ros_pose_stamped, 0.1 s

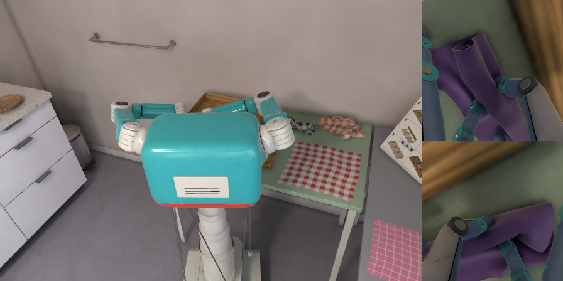R 496 -12 24, 50 -18 -85, -86 -3 -50, 9, tips 0 -11 123, 94 0 110, 0 12 124, -92 0 112. L 546 140 24, 50 -18 -85, 86 3 50, 6, tips 0 10 122, 88 0 115, 0 -10 122, -87 0 116. Base. Camera -897 -175 1095, 77 12 -62, 9 -99 -9
right_pose: {position: {x: 0.4959, y: -0.0123, z: 0.0237}, orientation: {x: -0.674, y: 0.684, z: -0.250, w: 0.120}}
right_gripper: {position: 0.0094}
right_thumb: {thumb_x: 0.0000, thumb_y: -0.0108, thumb_z: 0.1233}
right_index: {index_x: 0.0940, index_y: 0.0000, index_z: 0.1103}
right_middle: {middle_x: 0.0000, middle_y: 0.0120, middle_z: 0.1236}
right_ring: {ring_x: -0.0923, ring_y: 0.0000, ring_z: 0.1120}
left_pose: {position: {x: 0.5463, y: 0.1401, z: 0.0245}, orientation: {x: 0.686, y: 0.673, z: 0.121, w: 0.247}}
left_gripper: {position: 0.0064}
left_thumb: {thumb_x: 0.0000, thumb_y: 0.0097, thumb_z: 0.1221}
left_index: {index_x: 0.0882, index_y: 0.0000, index_z: 0.1153}
left_middle: {middle_x: 0.0000, middle_y: -0.0101, middle_z: 0.1220}
left_ring: {ring_x: -0.0865, ring_y: 0.0000, ring_z: 0.1159}
base: {forward: 0.0000, left: 0.0000, turn_left: 0.000}

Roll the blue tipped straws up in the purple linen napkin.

right_pose: {position: {x: 0.4958, y: -0.0122, z: 0.0239}, orientation: {x: -0.675, y: 0.684, z: -0.250, w: 0.120}}
right_gripper: {position: 0.0065}
right_thumb: {thumb_x: 0.0000, thumb_y: -0.0097, thumb_z: 0.1228}
right_index: {index_x: 0.0935, index_y: 0.0000, index_z: 0.1106}
right_middle: {middle_x: 0.0000, middle_y: 0.0098, middle_z: 0.1223}
right_ring: {ring_x: -0.0950, ring_y: 0.0000, ring_z: 0.1094}
left_pose: {position: {x: 0.5461, y: 0.1401, z: 0.0248}, orientation: {x: 0.686, y: 0.673, z: 0.121, w: 0.247}}
left_gripper: {position: 0.0030}
left_thumb: {thumb_x: 0.0000, thumb_y: 0.0089, thumb_z: 0.1218}
left_index: {index_x: 0.0905, index_y: 0.0000, index_z: 0.1127}
left_middle: {middle_x: 0.0000, middle_y: -0.0080, middle_z: 0.1207}
left_ring: {ring_x: -0.0870, ring_y: 0.0000, ring_z: 0.1159}
